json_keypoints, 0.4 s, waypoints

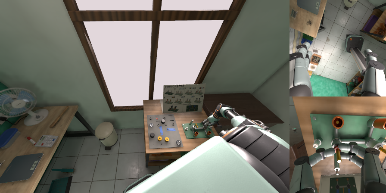R 253 -702 73, 1 8 -100, 31 95 7, 7, tips 0 -15 129, 12 9 131, -12 9 131. L 388 452 521, 1 -1 -100, 0 -100 1, 126, tips 0 75 145, 12 -74 147, -12 -74 147. Base. Head -26 46. Camera 125 -35 862, 63 -30 -72, -43 -90 0
{"right": {"points": [251.8, -710.6, 192.7, 248.8, -714.2, 72.0, 257.1, -688.9, 74.0], "thumb": [0.0, -14.6, 129.2], "index": [11.5, 9.4, 130.5], "middle": [-11.5, 8.9, 130.8]}, "left": {"points": [386.9, 452.8, 641.4, 388.5, 378.9, 521.9, 388.5, 525.0, 520.9], "thumb": [0.0, 75.1, 145.4], "index": [11.5, -74.1, 146.5], "middle": [-11.5, -74.1, 146.5]}, "base": [0.0, 0.0, 0.000], "head": [-0.449, 0.801]}

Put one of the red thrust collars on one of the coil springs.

{"right": {"points": [252.6, -709.2, 193.0, 246.8, -721.5, 72.0, 259.4, -682.1, 74.5], "thumb": [0.0, -20.5, 130.0], "index": [11.5, 19.5, 130.3], "middle": [-11.5, 19.0, 130.6]}, "left": {"points": [386.8, 453.1, 641.2, 388.5, 379.1, 521.8, 388.5, 525.2, 520.7]}, "base": [0.1, 0.4, 0.000]}
